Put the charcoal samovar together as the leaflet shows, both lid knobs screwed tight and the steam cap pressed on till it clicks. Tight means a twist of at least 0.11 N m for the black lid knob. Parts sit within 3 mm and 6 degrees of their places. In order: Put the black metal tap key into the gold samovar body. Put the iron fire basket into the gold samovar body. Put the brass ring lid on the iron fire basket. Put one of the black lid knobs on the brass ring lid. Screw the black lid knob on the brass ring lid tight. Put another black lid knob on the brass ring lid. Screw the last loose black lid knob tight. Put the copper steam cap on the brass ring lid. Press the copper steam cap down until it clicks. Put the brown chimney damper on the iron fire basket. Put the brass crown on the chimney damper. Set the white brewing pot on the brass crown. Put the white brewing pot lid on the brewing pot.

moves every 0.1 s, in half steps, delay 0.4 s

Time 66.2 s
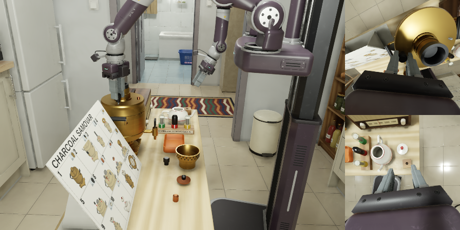C523 R532614619451587494488500599046e569495615 L450596503500600500555500583024e501490499

L502498500
hold
hold
hold
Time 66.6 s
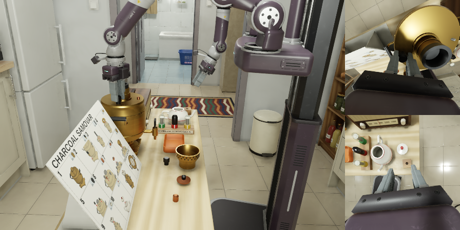C523 R532614619451587494488500599046e569495615 L450597503500600500555500583024e501491500

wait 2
L502498500500544500500
L502500500500588500500
L502500500500606500500
L502500500502606500500
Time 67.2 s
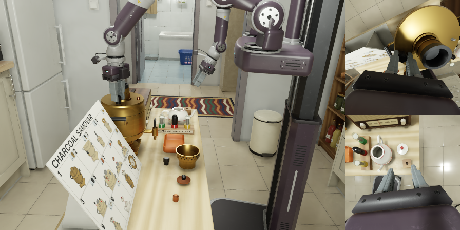C523 R532614619451587494488500599046e569495615 L450597503500600500555500583024e501491500

L502500500502608500500
L502500500500608500500
L502498500500608500500
L502496500500608500500
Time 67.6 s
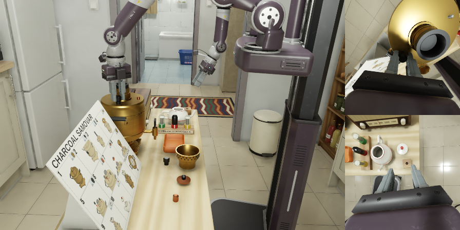C523 R532614619451587494488500599046e569495615 L450597503500600500593500537024e501491499

L504496499500608500500
L504494499500608498500
L504494499500608498500
L504496499500608500500
